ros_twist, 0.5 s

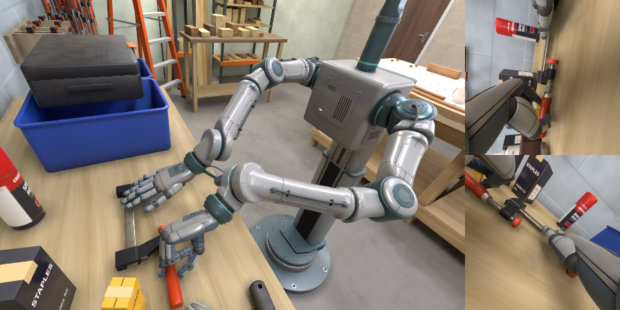R 756 62 -23, 23 0 -97, 97 -4 23, 26, tips 55 104 75, 27 141 91, 4 149 97, -18 142 92, -39 120 81. L 778 260 16, 37 53 -76, -90 42 -15, 3, tips 16 -35 120, 15 -73 123, 7 -33 77, -8 -29 69, -17 -31 60. Camera 802 468 470, -40 -68 -61, -89 44 9

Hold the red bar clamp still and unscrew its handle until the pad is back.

right_twist: {linear: {x: 0.000, y: 0.000, z: 0.000}, angular: {x: 0.00, y: 0.00, z: 0.00}}
right_gripper: {position: 0.023}
right_thumb: {thumb_x: 0.000, thumb_y: 0.000, thumb_z: 0.000}
right_index: {index_x: 0.000, index_y: 0.000, index_z: 0.000}
right_middle: {middle_x: 0.000, middle_y: 0.004, middle_z: -0.003}
right_ring: {ring_x: 0.000, ring_y: 0.000, ring_z: 0.000}
right_little: {little_x: 0.000, little_y: 0.000, little_z: 0.000}
left_twist: {linear: {x: -0.004, y: -0.004, z: 0.000}, angular: {x: -0.02, y: -0.30, z: -0.01}}
left_gripper: {position: 0.000}
left_thumb: {thumb_x: 0.008, thumb_y: -0.066, thumb_z: -0.039}
left_index: {index_x: 0.015, index_y: 0.086, index_z: -0.036}
left_middle: {middle_x: -0.001, middle_y: -0.001, middle_z: 0.008}
left_ring: {ring_x: -0.001, ring_y: -0.002, ring_z: 0.008}
left_little: {little_x: 0.000, little_y: 0.001, little_z: 0.009}
